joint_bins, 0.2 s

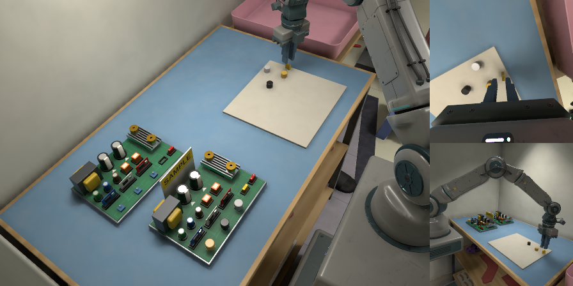R joints 41 52 -2 74 2 55 -20, 522 -423 57, 0 1 -100, -40 -91 0, 18. Torso joints 458. Base. Camera 164 503 774, 39 -52 -76, -84 -54 -6

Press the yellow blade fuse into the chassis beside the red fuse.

129 131 128 127 128 127 126 41 128 128 128 128
